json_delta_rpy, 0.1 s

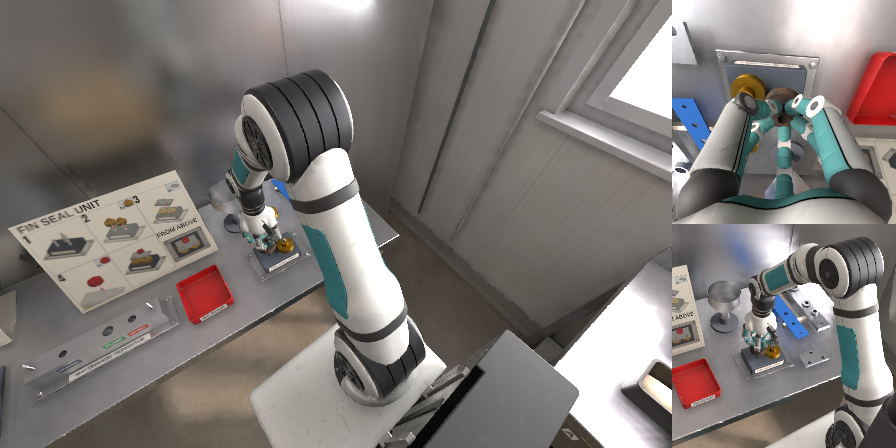R 538 -10 127, 0 0 -100, 82 57 0, 18, tips 0 -17 146, 15 -5 146, 9 13 146, -10 15 146, -17 -5 146. Camera 2 138 831, 49 -40 -77, -63 -78 0

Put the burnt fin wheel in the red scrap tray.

{"arm": {"position": {"x": 1.2, "y": 15.8, "z": 4.8}, "grip": 0.02}}
